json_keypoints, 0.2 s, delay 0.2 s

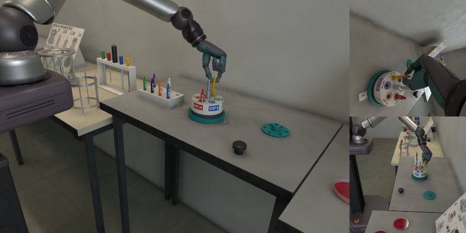R 601 -259 134, -24 -24 -94, 64 -77 4, 1, tips 15 34 125, 16 56 126, 7 44 65, -10 41 58, -22 41 53. Base. Camera -222 -680 422, 73 53 -43, 59 -80 2
{"arm": {"points": [629.1, -229.7, 247.3, 593.8, -250.5, 134.0, 607.6, -266.9, 134.8], "thumb": [15.0, 33.9, 124.5], "index": [15.9, 56.4, 125.7], "middle": [6.7, 44.4, 65.3], "ring": [-10.0, 41.4, 57.7], "little": [-21.7, 40.7, 52.8]}, "base": [0.0, 0.0, 0.000]}

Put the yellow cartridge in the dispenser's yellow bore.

{"arm": {"points": [629.1, -229.5, 217.3, 594.4, -250.9, 103.9, 607.3, -266.2, 104.7], "thumb": [15.7, 41.5, 122.2], "index": [16.8, 49.8, 123.6], "middle": [6.6, 44.4, 65.2], "ring": [-10.3, 41.1, 58.0], "little": [-21.3, 40.7, 52.9]}, "base": [0.0, 0.2, 0.000]}
